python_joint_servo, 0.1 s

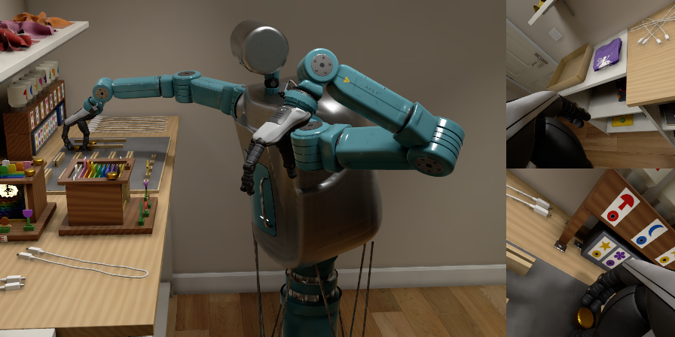R joints 112 73 -104 54 86 -50 17, 572 -686 29, 0 0 -100, 84 -54 0, 33, tips 15 23 124, 24 70 126, 7 71 126. L joints 92 123 -32 130 104 -91 39, 297 469 246, 0 0 -100, -91 -42 0, 96, tips 15 12 123, 21 -106 124, 4 -106 125. Torso joints 178. Base. Camera 705 1598 638, -30 -91 -30, -95 31 1
right.servo_j([1.956, 1.279, -1.818, 0.944, 1.495, -0.867, 0.300])
right.gripper.move(0.033)
right.move_thumb(0.015, 0.023, 0.124)
right.move_index(0.024, 0.070, 0.126)
right.move_middle(0.007, 0.071, 0.126)
left.servo_j([1.605, 2.140, -0.566, 2.262, 1.809, -1.593, 0.682])
left.gripper.move(0.096)
left.move_thumb(0.015, 0.012, 0.123)
left.move_index(0.021, -0.106, 0.124)
left.move_middle(0.004, -0.106, 0.125)
torso.move(0.178)
base.move(0.000, 0.000, 0.000)

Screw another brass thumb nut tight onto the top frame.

right.servo_j([1.955, 1.283, -1.818, 0.950, 1.493, -0.865, 0.304])
right.move_thumb(0.015, 0.022, 0.124)
right.move_index(0.023, 0.070, 0.126)
right.move_middle(0.007, 0.071, 0.125)
